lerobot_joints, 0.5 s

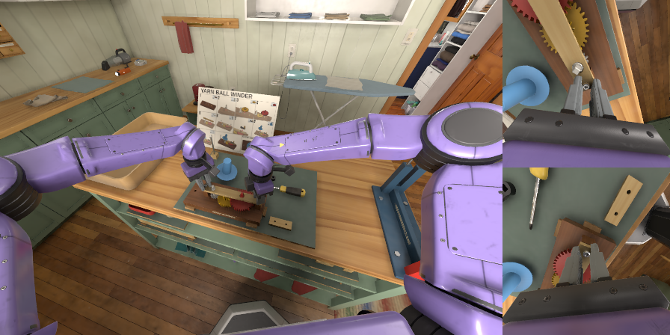R joints 126 24 55 107 95 76 123, 456 -71 101, 3 0 -100, -97 -22 -2, 17. L joints 116 29 60 91 88 87 -120, 535 121 101, 0 -1 -100, -54 84 -1, 17. Torso joints 736. Base. Head -6 46. Camera 130 -9 593, 69 -7 -72, -11 -99 0
{"right_j1.pos": 125.7, "right_j2.pos": 24.3, "right_j3.pos": 54.5, "right_j4.pos": 107.2, "right_j5.pos": 95.0, "right_j6.pos": 76.4, "right_j7.pos": 122.6, "right_grip.pos": 19, "left_j1.pos": 115.6, "left_j2.pos": 29.1, "left_j3.pos": 59.6, "left_j4.pos": 90.9, "left_j5.pos": 88.0, "left_j6.pos": 86.7, "left_j7.pos": -120.3, "left_grip.pos": 19, "t1.pos": 735.7, "forward.pos": 0.0, "left.pos": 0.0, "turn_left.pos": 0.0, "pan.pos": -6.2, "tilt.pos": 45.8}

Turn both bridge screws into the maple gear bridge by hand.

{"right_j1.pos": 123.7, "right_j2.pos": 26.3, "right_j3.pos": 56.5, "right_j4.pos": 107.1, "right_j5.pos": 93.8, "right_j6.pos": 77.7, "right_j7.pos": 51.2, "right_grip.pos": 19, "left_j1.pos": 115.3, "left_j2.pos": 29.2, "left_j3.pos": 60.3, "left_j4.pos": 91.3, "left_j5.pos": 86.5, "left_j6.pos": 87.3, "left_j7.pos": -47.6, "left_grip.pos": 19, "t1.pos": 735.7, "forward.pos": 0.2, "left.pos": 0.0, "turn_left.pos": 0.0, "pan.pos": -6.2, "tilt.pos": 45.8}
